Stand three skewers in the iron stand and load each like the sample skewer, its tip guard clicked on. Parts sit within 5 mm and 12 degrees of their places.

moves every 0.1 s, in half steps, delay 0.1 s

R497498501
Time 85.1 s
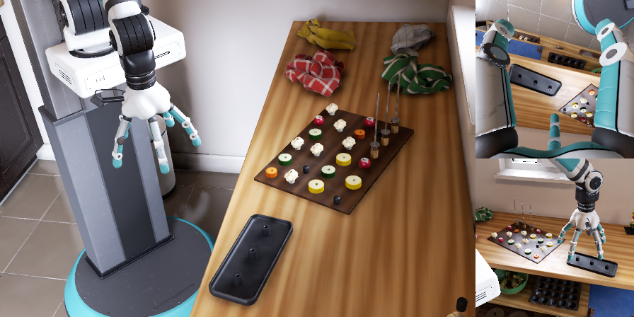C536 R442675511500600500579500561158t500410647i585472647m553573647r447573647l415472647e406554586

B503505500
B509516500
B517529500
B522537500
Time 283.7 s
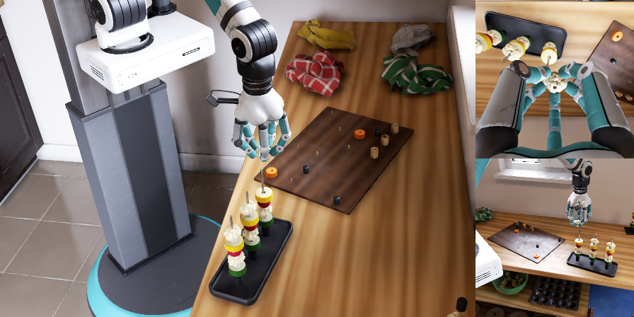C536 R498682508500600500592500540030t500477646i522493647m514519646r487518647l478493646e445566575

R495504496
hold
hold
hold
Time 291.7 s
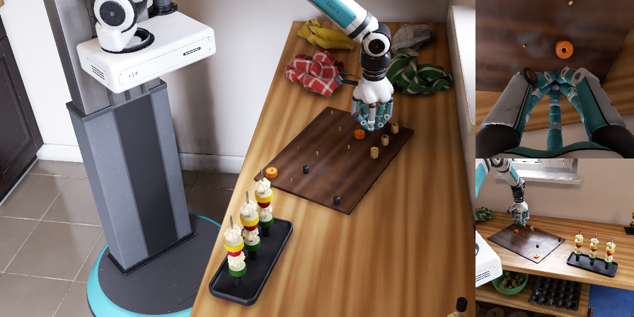C536 R571724587500600500600500510009t500487646i513496646m507511646r493510646l489496646e490597601

R430460421
R432458422m488479484l521509485
R432458422
R432458422
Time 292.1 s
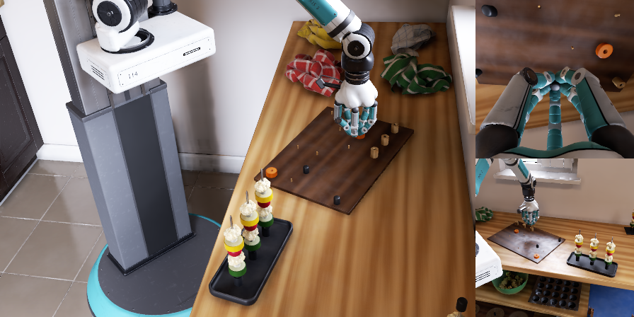C536 R556715570500600501600499510009t500487646i513496646m507511646r494510646l489496646e480585593

R430460421
R430460421
R432460422
R432460422
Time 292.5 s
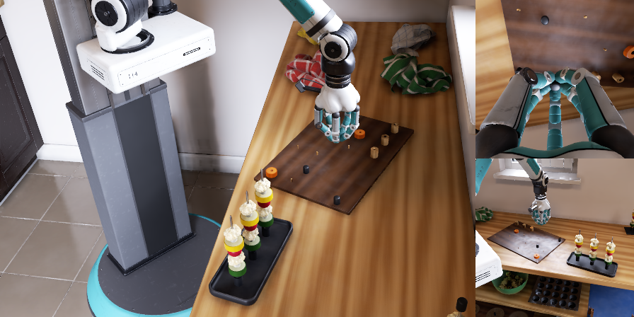C536 R542707553500600501600500510009t500487646i513496646m507511646r494510646l489496646e471578587

R432460422
R432458422
R432458422
R430460421
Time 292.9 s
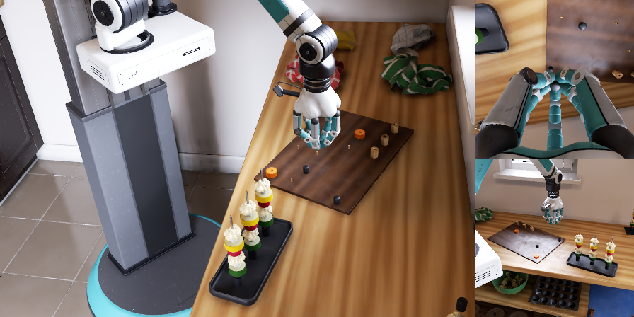C536 R528698535500600501600500510009t500487646i513496646m507511646r494510646l489496646e461572581

R430460421
R432458422
R432458422
R432460422
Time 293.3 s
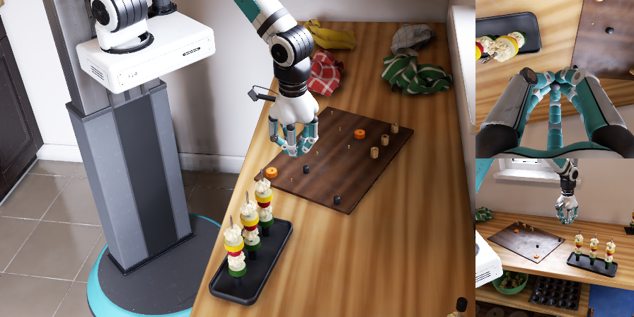C536 R514690518500600501600500510009t500487646i513496646m507511646r494510646l489496646e452569576

R432460422i477507483m489478484r512480484l521509485
R432460422
R432466422
R433478424
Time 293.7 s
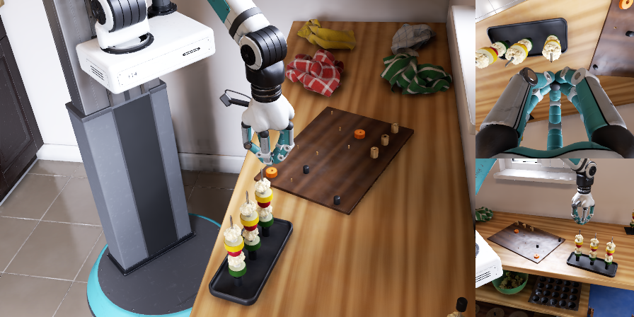C536 R500682500500600501600500510009t500487646i513496646m507511646r494510646l489496646e446569571

R446504440
R461524457
R478532479
R490526492
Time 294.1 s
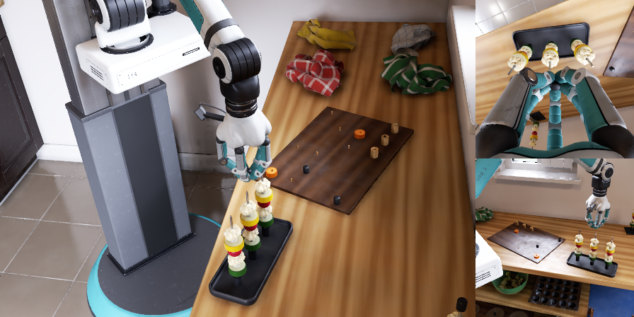C536 R490684488500600501600500510009t500487646i513496646m507511646r494510646l489496646e444573565

R497516501
hold
hold
R497498501
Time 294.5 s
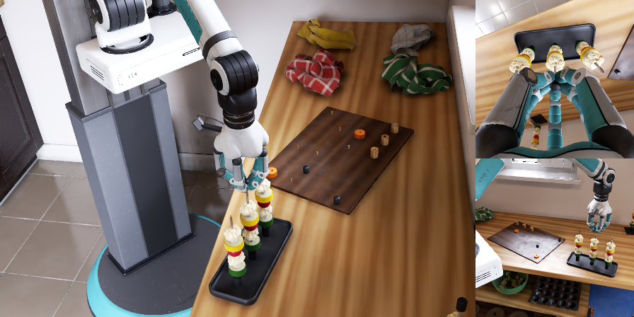C536 R489687488500600500600500510009t500487646i513496646m507511646r494510646l489496646e444573564

Rt501518488i475508482m488477483r512479483l522510484
R498506499t501519488i474508481m487476482
R498514499t501519487r513478482l523510483
R497518501t501519488
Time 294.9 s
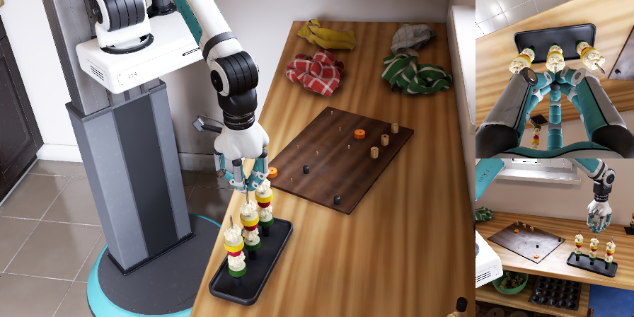C536 R489688488500600500600500510009t500487646i513496646m507511646r494510646l489496646e444574563

R497518501t501519487
R497522501
R497524501
R497522501t501519488
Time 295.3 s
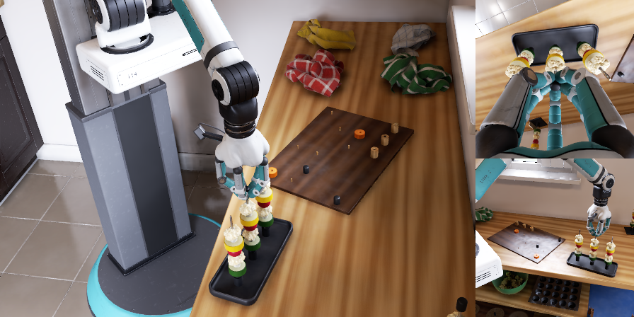C536 R489692488500600500600500510009t500488646i513496646m507511646r494510646l489496646e445576562

R497528503500500500500
Ri475508482m484478481r515479481l525508481
hold
R497516503
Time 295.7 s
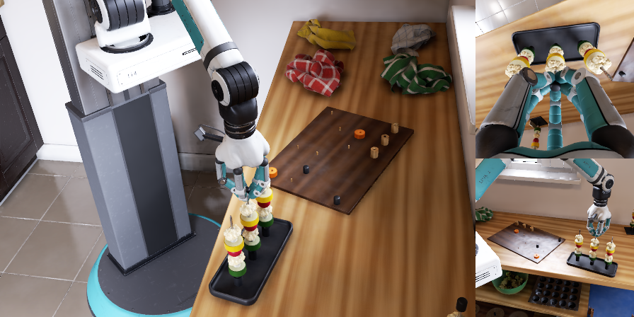C536 R490693487501600499600499510008t500488646i513496646m507511646r494510646l490496646e445576562

R497504503
R497494503
R495484502
R495482502
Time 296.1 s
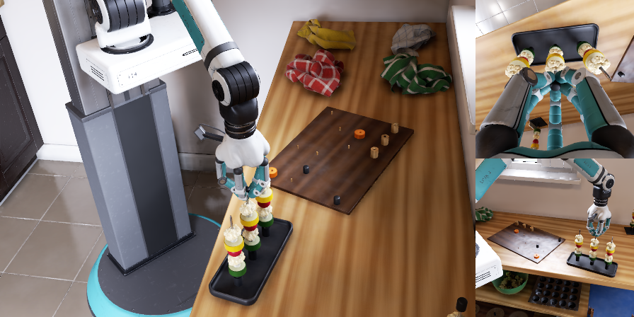C536 R489692488500600500600500510009t500487646i513496646m507511646r494510646l490496646e445575563

R497488503
hold
hold
hold
R497500501
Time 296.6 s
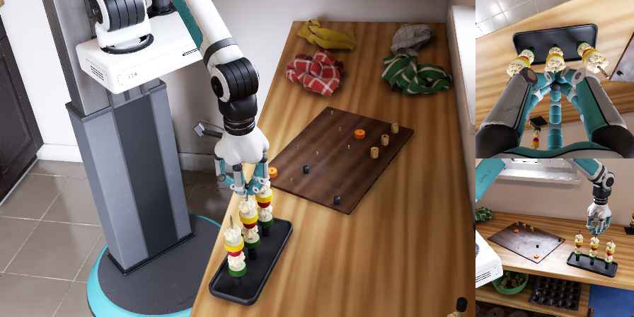C536 R489690488500600500600500510009t500487646i513496646m507511646r494510646l490496646e445575563

R497504501
R498508499
R500506500t500514491i480506487m488482487r511484487l519507487
Rt500505497i493502496m496494496r504494496l507503496
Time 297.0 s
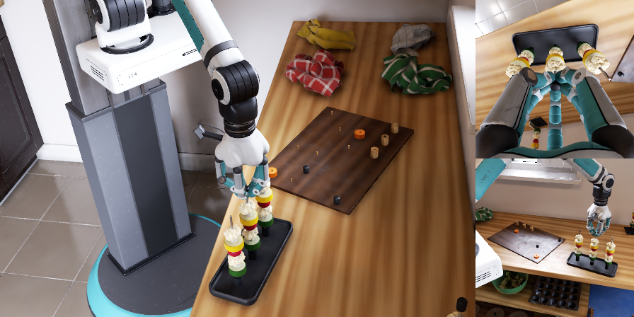C536 R489692488500600500600500510009t500487646i513496646m507511646r494510646l490496646e445576562

R497498501t500499500i501500500m500501500r500501500l499500500
hold
R497500501t500499500m500500499r500500499
Ri500500499m500500499r500500499l500500499
Rt500497499i502499499m501502499r499502499l498499499
Rt500496499i504498499m502503499r498503499l496498499
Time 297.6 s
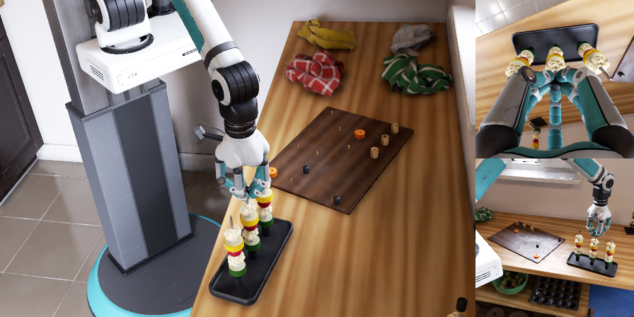C536 R489692488500600500600500510014t500485646i515495646m508513646r493512646l487495646e445576562

Rt500496500i504498500m502503500r498503500
Ri502499501r498502501l496499501
R497496501t500498501i502500501m502501501r497502501l496499501
R497486501l497500501
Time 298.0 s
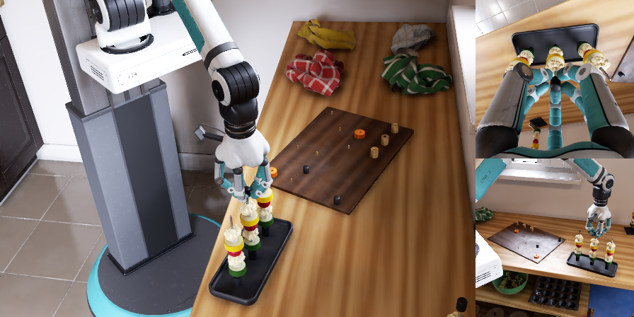C536 R489692488500600500600500510021t500481646i519494646m510516646r491515646l483494646e445576562

R499474502
R501454509
R507440520500498500500m501501500r499501500
R517446539500496500500
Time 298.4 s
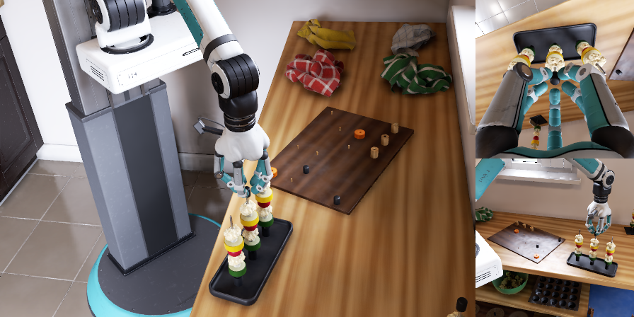C536 R490685489500600500600500510023t500480647i519494647m511516646r489516646l481494646e444571566

R528466560500496500500
R538494577500494500500
R543516588500492500500
R542530590502492501500
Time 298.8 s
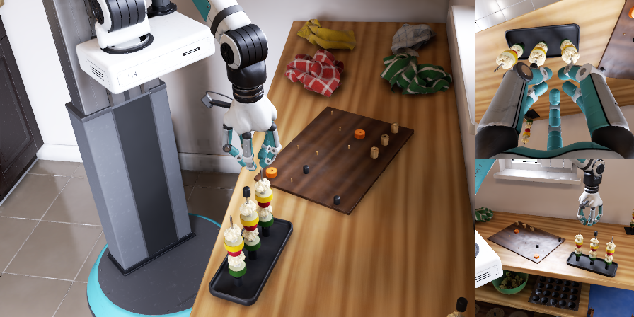C536 R497680503500600499599500514025t500480647i520494647m512517646r488517646l481494646e445566575

R540536589502494501500
R541540587501494498500
R541540587501492498500
R541540587501492498500
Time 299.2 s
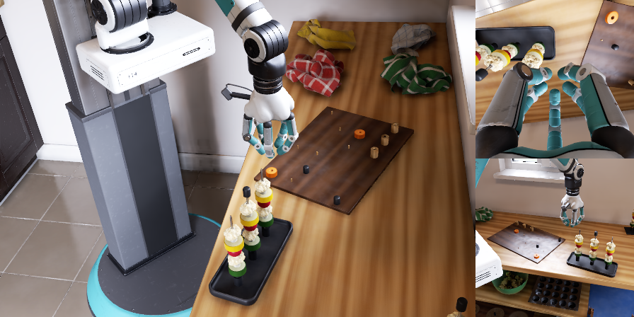C536 R506689522500600500598500519025t500480647i520494647m512517646r488517646l481494646e450565581

R541540587500494500500
R541540587500494500500
R542540585501492498500
R541546583501492498500
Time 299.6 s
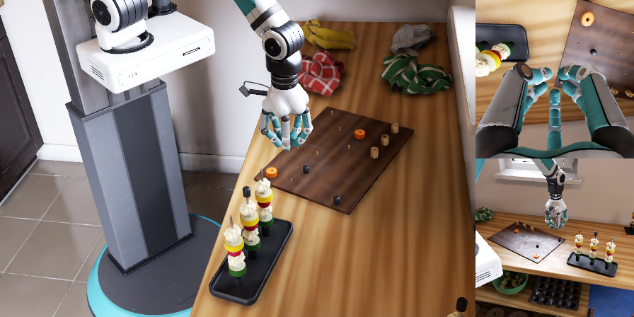C536 R516698541500600499597501524025t500480647i520494647m512517646r488517646l481494646e456566586

R538552579501494498500
R532564573502494501500
R528572560502494501500
R520576542501496498500
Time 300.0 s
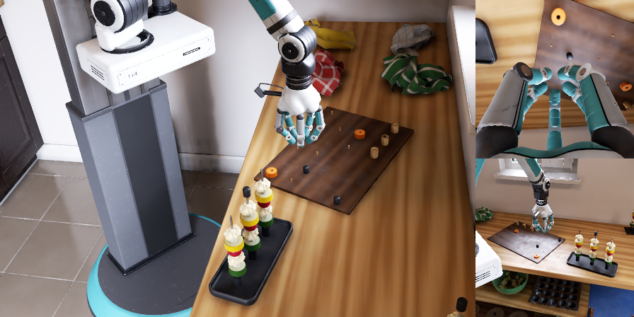C536 R524711557499600500596501529025t500480647i520494647m512517646r488517646l481494646e466573589

R511570528
R503550514
R499530504
R497512501
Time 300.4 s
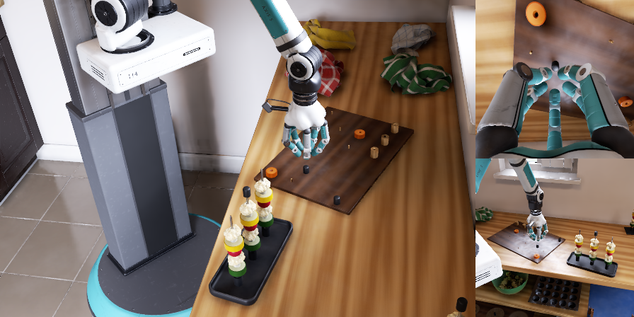C536 R527724562500600500595500530025t500480647i520494647m512517646r488517646l481494646e473579588

hold
R498498499
hold
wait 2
R497508501
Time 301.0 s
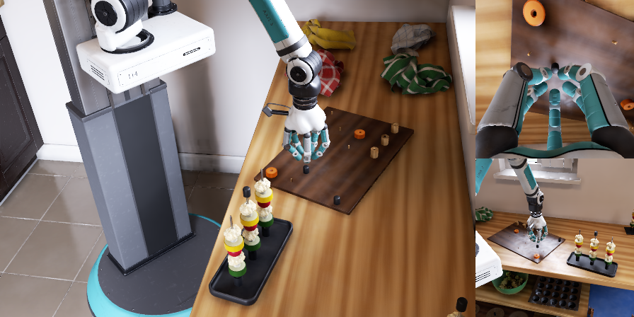C536 R527726562500600500595500530025t500480647i520494647m512517646r488517646l481494646e473580588

R497520501
R496538500
R495548502t500502500i498500500m499499500r501499500l501500500
R495542502t500505500i495501500m498496500r502497500l504501500
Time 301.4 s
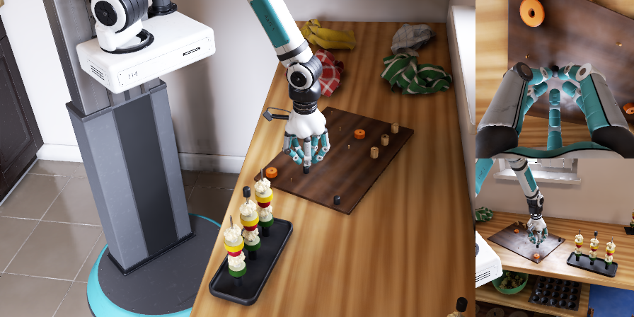C536 R526732562500600500595500530025t500480647i520494647m512517646r488517646l481494646e477584586

R497528501t500505500
R498512499t500505500i495502500m497496500r503496500l504502500
Rt500505500i495502500m497496500r503496500l504502500
Rt500505500i495502500m497496500l504502500
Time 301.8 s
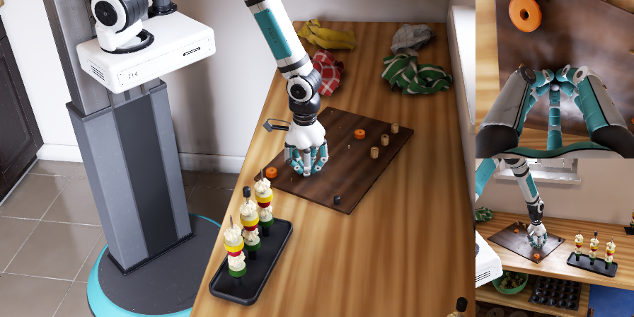C536 R526737562500600500595500530016t500486647i515495647m510513647r490513646l485495646e478587585

Rt500502500i494502500m498497500r500499500l505501500
Rt500504498i494502497m497495497r503495497l505501497
Rt500510493i486504490m491488490r509488491l513504491
R497498501t500516489i478507483m486481484r514481485l521507484
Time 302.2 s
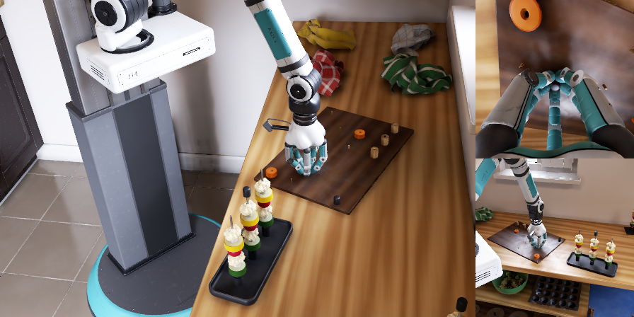C536 R526737562500600500595500530013t500487647i512496648m509512647r491512647l487496647e478587585

R497488501t500517489i477507483m486480484r515480484l522508484
R497474501t500516490r514481485
R495452496
R492432488l520508486
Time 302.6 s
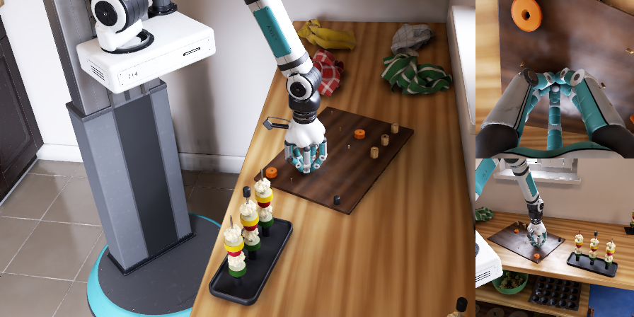C536 R526734562500600500595500530010t500489646i511497646m508511646r492511646l488496645e476583586

R483420472
R474418456
R466426439
R459436428
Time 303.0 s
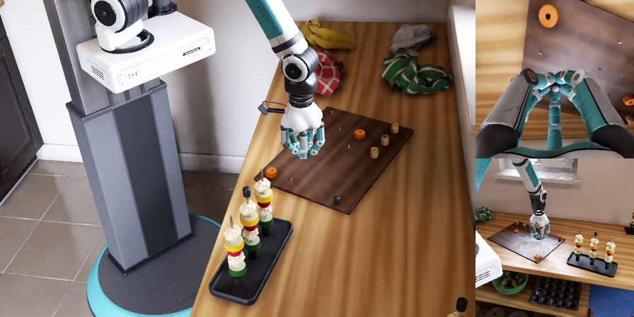C536 R523717555501600500595499530010t500489646i511497646m508511646r492511646l488496645e466573586

R457442423
R457444423m485482485
R457446423
R458448421
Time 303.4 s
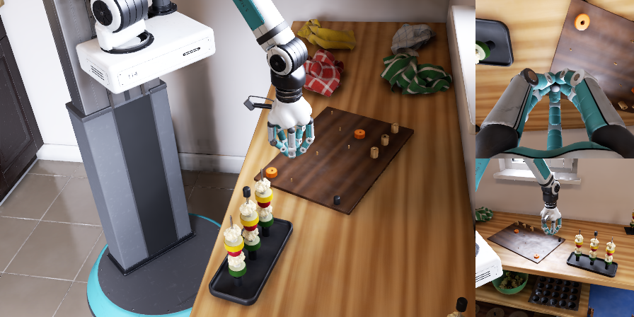C536 R514705539500600500595499530010t500489646i511497646m508511646r492511646l488496645e456569582

R456446420
R455446422
R457446423t500515491m485481484l520509486
R458450426
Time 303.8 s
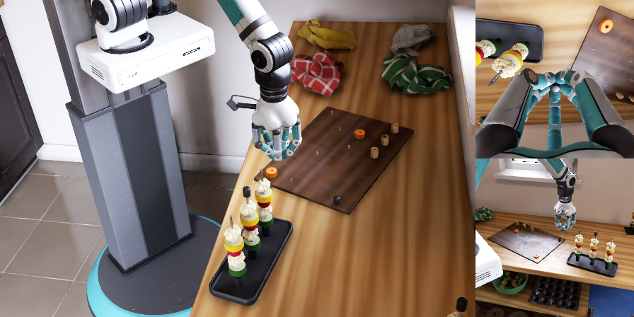C536 R505694521500600500595499530010t500489646i511497646m508511646r492511646l488496645e449567578

R462458433
R469468447
R479486466
R488502482
